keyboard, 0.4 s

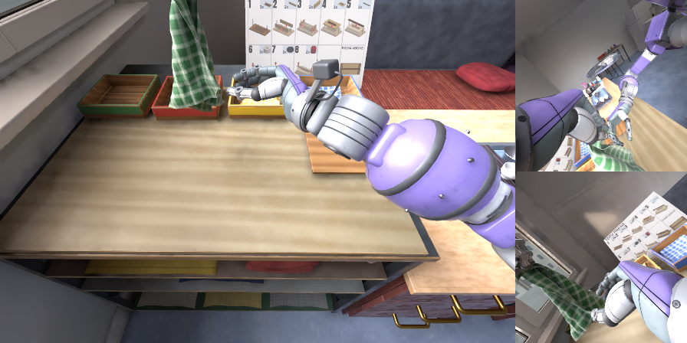R -37 213 385, -95 18 25, 25 0 97, 24, tips 15 27 124, 21 66 125, 4 66 125, -12 67 122. L -106 57 388, 21 98 -2, -97 21 11, 0, tips 14 -41 125, 22 -51 126, 3 -52 127, -13 -48 122. Base. Head 0 50. Camera 434, 0 77 64, 100 0 0

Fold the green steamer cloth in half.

R> a5 f1 w1 j1
